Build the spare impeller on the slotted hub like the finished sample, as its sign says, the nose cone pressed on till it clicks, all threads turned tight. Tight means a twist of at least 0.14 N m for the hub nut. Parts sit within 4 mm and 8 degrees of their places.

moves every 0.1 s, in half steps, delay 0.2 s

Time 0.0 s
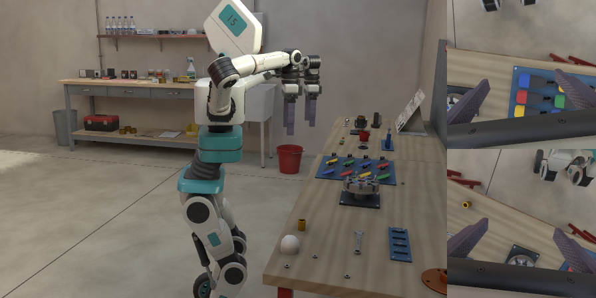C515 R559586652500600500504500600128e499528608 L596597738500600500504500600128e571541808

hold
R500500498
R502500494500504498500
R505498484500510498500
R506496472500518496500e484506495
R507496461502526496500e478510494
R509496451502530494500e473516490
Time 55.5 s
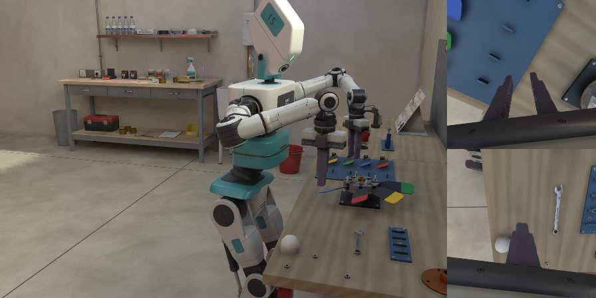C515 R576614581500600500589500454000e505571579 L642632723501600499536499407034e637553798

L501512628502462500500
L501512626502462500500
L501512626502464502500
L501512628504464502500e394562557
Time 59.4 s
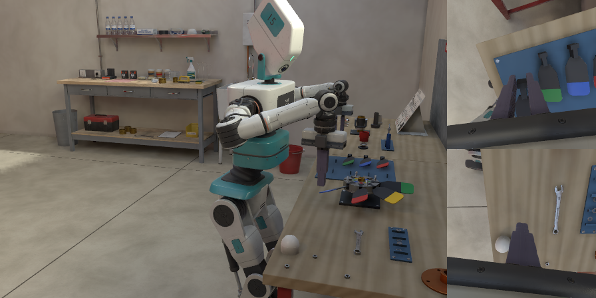C515 R576614581500600500589500454000e505571579 L646630800500600500588500452020e582580839

L518490386498552500500
L516492385498552500500
L510492385498554500500
L504492383498554500500
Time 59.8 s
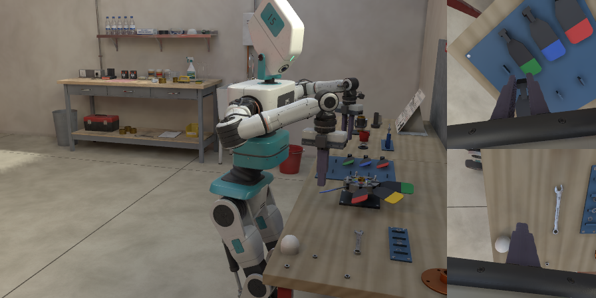C515 R576614581500600500589500454000e505571579 L650626775500600501562501422020e602572834

L496494384498554500500e578462436
L492496384498554500500
L488496385498554500500
L482498385498554500500
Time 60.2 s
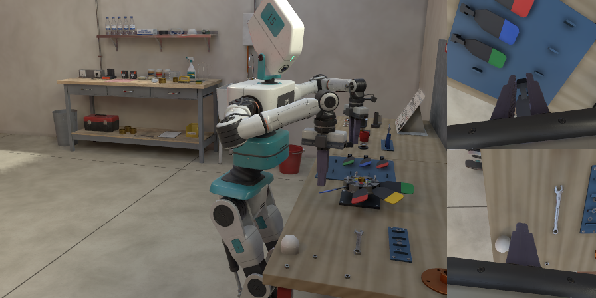C515 R576614581500600500589500454000e505571579 L651624749500600501525501403020e621564821

L478498387498552500500
L474498388498552500500e548474408
L470498388498554500500
L468498390498554500500
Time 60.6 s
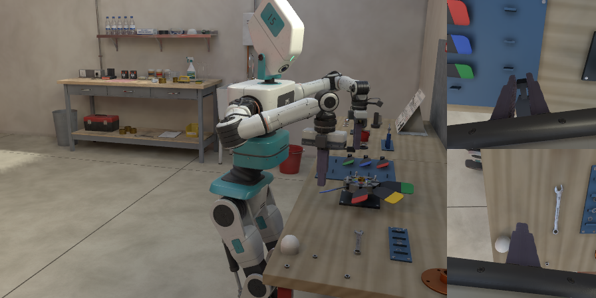C515 R576614581500600500589500454000e505571579 L646624724500600501485501401020e636558801

L468500388498552500500
L470500388498552500500
L470500388498552500500
L468502390498552500500
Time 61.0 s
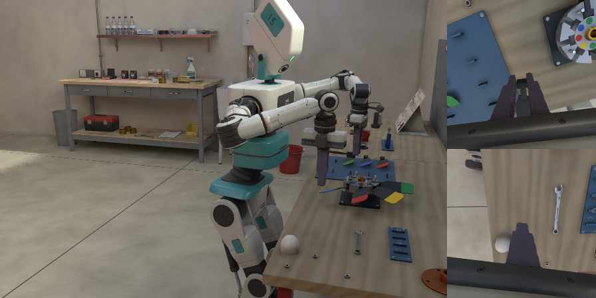C515 R576614581500600500589500454000e505571579 L639624699500600501446501416020e644554777

L468504390498552500500
L471512396498548500500
L481530425498536498500
L491542459498520498500e493518462
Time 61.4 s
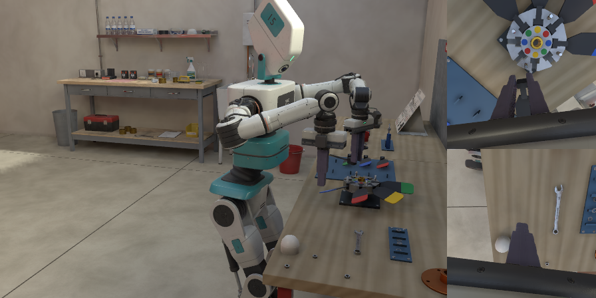C515 R576614581500600500589500454000e505571579 L632625675499600501418500443020e644555752

L499530484498508500500e497508484
Le500502498
L500500500
hold
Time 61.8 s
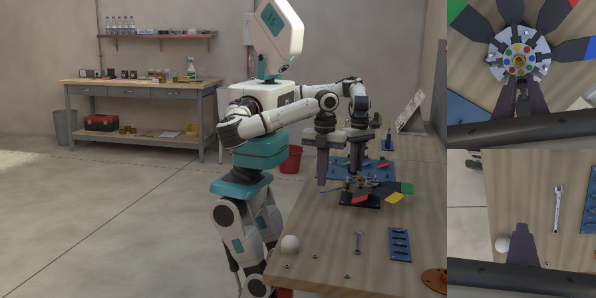C515 R576614581500600500589500454000e505571579 L629631667500600500410500455020e642558740

L500502502
L500510500
L502518500
L502514500
hold
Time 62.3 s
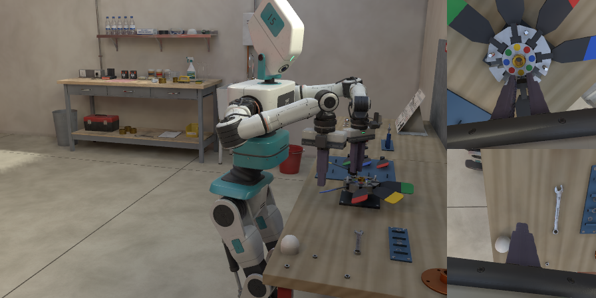C515 R576614581500600500589500454000e505571579 L629632667500600500411500455020e642559741

hold
L500500500
L500504500
L500510500
L500512500
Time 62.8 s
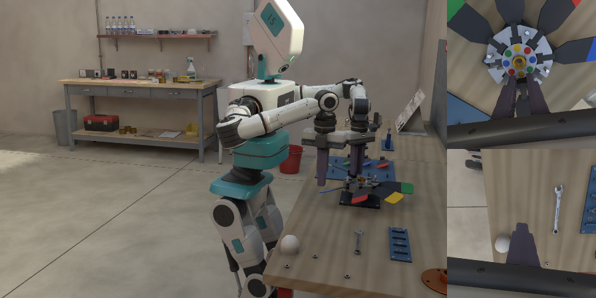C515 R576614581500600500589500454000e505571579 L630634667500600500411500455020e643560741

L500510500
L500510500
L498512500
L498512500
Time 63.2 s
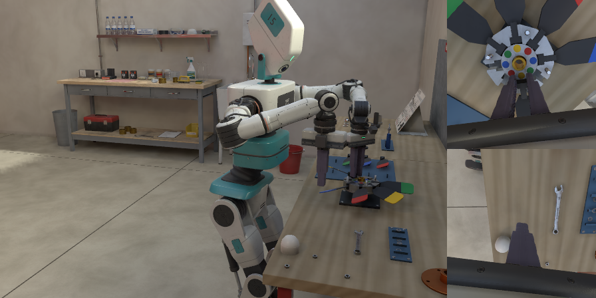C515 R576614581500600500589500454000e505571579 L630636667500600500411500455020e643561740

L500506500
L500502500
hold
hold
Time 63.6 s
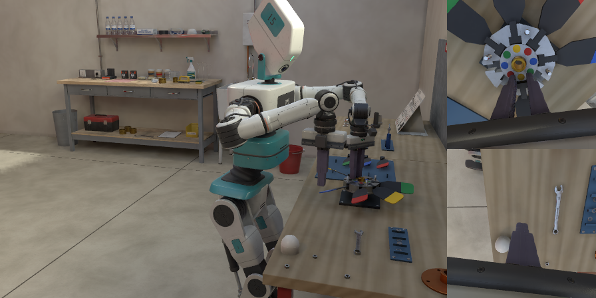C515 R576614581500600500589500454000e505571579 L630638667500600500411500455020e643562740

L500500500500500500510
L500500500500500500507
hold
hold
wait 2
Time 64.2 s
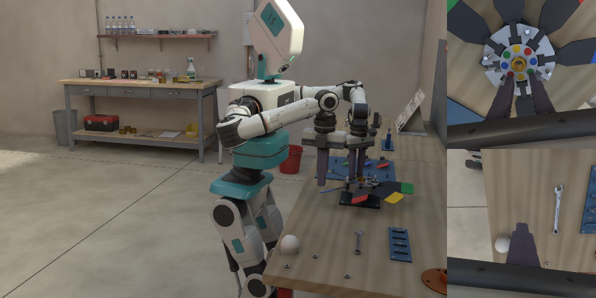C515 R576614581500600500589500454000e505571579 L629638667500600500411500455030e643562740

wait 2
L500470504
L503442514500502500507
L514448553500510500500
L523474599500516500500
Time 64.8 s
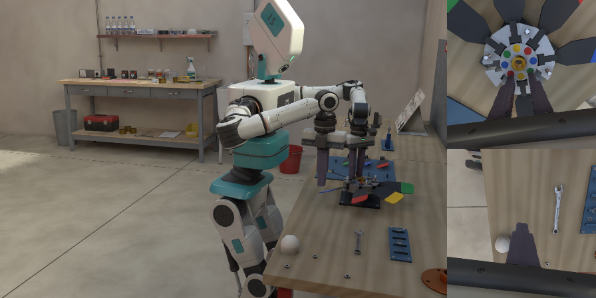C515 R576614581500600500589500454000e505571579 L630636667500600500411500455027e643561741

L528494620500520500500
L528506622502520500500
L528512622502520502500
L528512622502520502500e483508625
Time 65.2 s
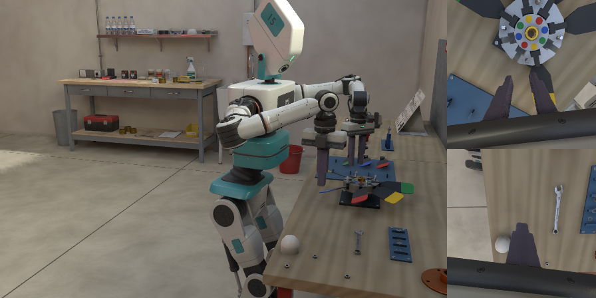C515 R576614581500600500589500454000e505571579 L634629685501600499406500465034e646558760

L528512622502520500500
L527512622502520500500
L527512622502520500500
L528512622502520500500
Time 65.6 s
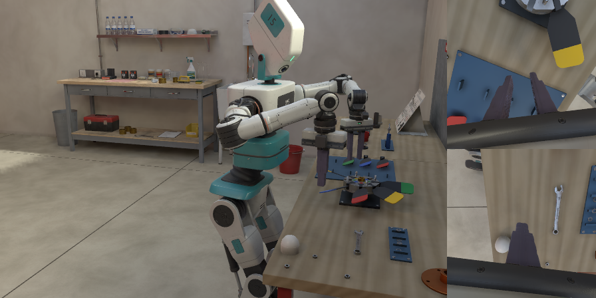C515 R576614581500600500589500454000e505571579 L641631712500600499402500480034e642560787

L528512622502520502500
L528512622502520502500
L528510622502520500500
L528510620502520498500
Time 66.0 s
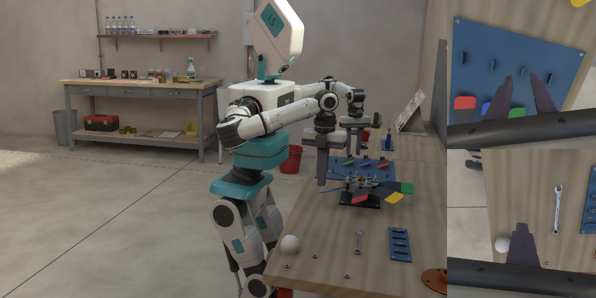C515 R576614581500600500589500454000e505571579 L647634739500600499400500495034e629566812

L528510620502520500500
L528512622502520500500
L528512622502520500500
L528512620502520500500
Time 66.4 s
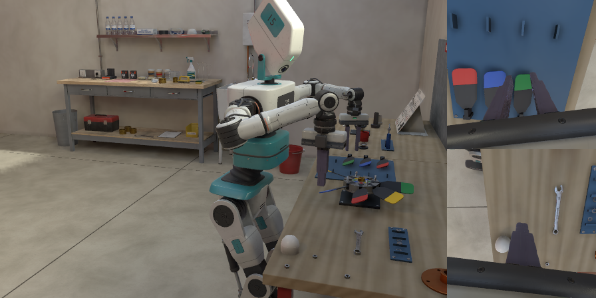C515 R576614581500600500589500454000e505571579 L653636765500600499400500510034e612570828

L528518618502520500500
L526526610502518498500
L517538579502514500500
L511544541502508500500
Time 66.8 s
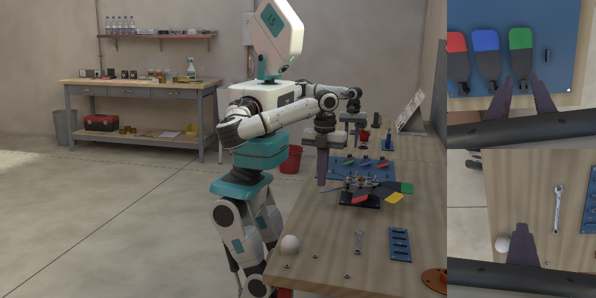C515 R576614581500600500589500454000e505571579 L660639792500600499403500525034e598572835

L505530514
hold
L500500500
Le496510502
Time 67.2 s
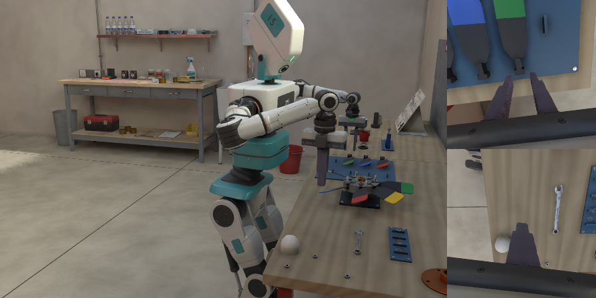C515 R576614581500600500589500454000e505571579 L662647804500600500405500531034e596572837

hold
hold
L502514498500502500500
L504526496
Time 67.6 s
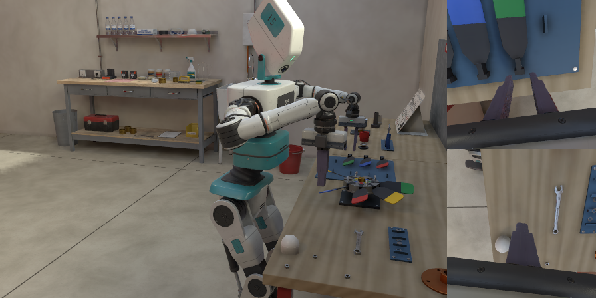C515 R576614581500600500589500454000e505571579 L662647804500600500405500531034e595572837

L504530498
L502526500
L500514500
hold
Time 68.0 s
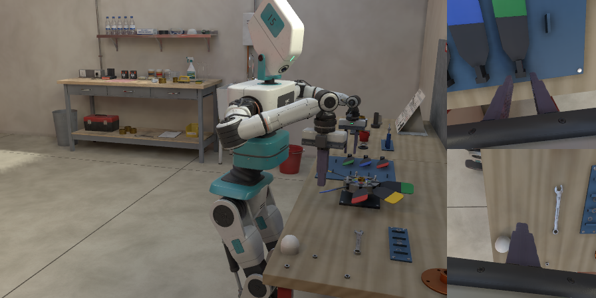C515 R576614581500600500589500454000e505571579 L663652803500600500405500532034e597572836

hold
L500500500500500500466
hold
hold
hold
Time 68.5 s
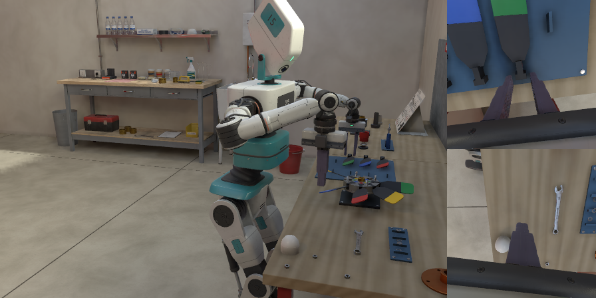C515 R576614581500600500589500454000e505571579 L663654803500600500405500532034e597572836

hold
hold
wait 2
L500468500
Re500498500 L500432496e490508503
